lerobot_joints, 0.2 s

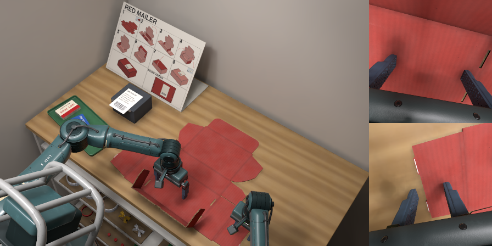R joints 76 46 -73 82 85 -93 34, 529 -265 807, -1 11 -99, -1 99 11, 44. L joints 93 13 -101 73 95 -81 60, 522 31 795, 1 0 -100, 0 100 0, 110. Torso joints 262. Base. Camera -123 -514 2141, 51 39 -76, 62 -78 1
{"right_j1.pos": 76.5, "right_j2.pos": 45.9, "right_j3.pos": -73.5, "right_j4.pos": 81.7, "right_j5.pos": 85.3, "right_j6.pos": -92.5, "right_j7.pos": 33.6, "right_grip.pos": 40, "left_j1.pos": 92.6, "left_j2.pos": 12.8, "left_j3.pos": -100.7, "left_j4.pos": 73.4, "left_j5.pos": 95.2, "left_j6.pos": -80.9, "left_j7.pos": 60.2, "left_grip.pos": 100, "t1.pos": 261.9, "forward.pos": 0.0, "left.pos": 0.0, "turn_left.pos": 0.0}

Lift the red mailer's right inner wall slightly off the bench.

{"right_j1.pos": 74.9, "right_j2.pos": 45.6, "right_j3.pos": -73.7, "right_j4.pos": 81.3, "right_j5.pos": 84.3, "right_j6.pos": -90.8, "right_j7.pos": 33.8, "right_grip.pos": 40, "left_j1.pos": 91.6, "left_j2.pos": 12.5, "left_j3.pos": -101.2, "left_j4.pos": 72.8, "left_j5.pos": 94.8, "left_j6.pos": -80.0, "left_j7.pos": 59.6, "left_grip.pos": 100, "t1.pos": 261.3, "forward.pos": 0.0, "left.pos": 0.0, "turn_left.pos": 0.0}
